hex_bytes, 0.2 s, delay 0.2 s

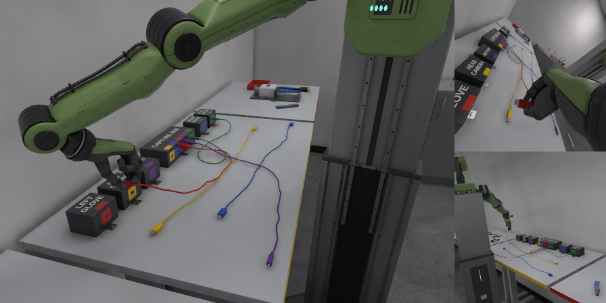R -230 356 625, 22 97 10, 56 -21 80, 9, tips 14 34 124, 24 58 126, 5 58 125, -10 43 56. Base. Camera 517, 0 41 91, 100 1 0

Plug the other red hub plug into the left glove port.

80F7DD897800800800FFF800800800800800800800800800800800800800800800
